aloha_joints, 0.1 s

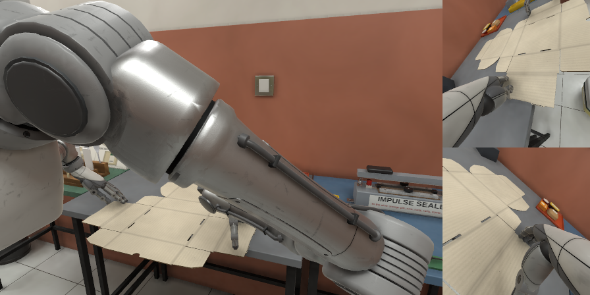R joints 21 51 -53 121 20 -70 58, 529 -232 815, -10 -2 -99, 98 15 -10, 104, tips 7 -23 126, 25 126 126, 7 125 127, -11 127 123. L joints 27 65 -55 119 51 -55 15, 509 293 814, -16 16 -97, -70 68 22, 40, tips 30 -104 101, 29 -155 105, 5 -165 111, -19 -156 105. Torso joints 774. Base. Camera -113 -439 1265, 90 35 -28, 36 -93 -2
[0.472, 1.133, -0.962, 2.079, 0.897, -0.957, 0.263, 0.38, 0.030, -0.104, 0.101, 0.029, -0.155, 0.105, 0.005, -0.165, 0.111, -0.019, -0.156, 0.105, 0.372, 0.898, -0.917, 2.110, 0.357, -1.227, 1.017, 1.00, 0.007, -0.023, 0.126, 0.025, 0.126, 0.126, 0.007, 0.125, 0.127, -0.011, 0.127, 0.123, 0.774, 0.000, 0.000, 0.000]

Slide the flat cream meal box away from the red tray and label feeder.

[0.485, 1.130, -0.969, 2.073, 0.912, -0.975, 0.258, 0.36, 0.030, -0.104, 0.101, 0.029, -0.155, 0.105, 0.007, -0.161, 0.115, -0.019, -0.156, 0.105, 0.379, 0.900, -0.918, 2.109, 0.381, -1.233, 1.011, 1.00, 0.007, -0.024, 0.126, 0.025, 0.126, 0.126, 0.006, 0.122, 0.128, -0.011, 0.127, 0.123, 0.774, 0.000, 0.000, 0.000]
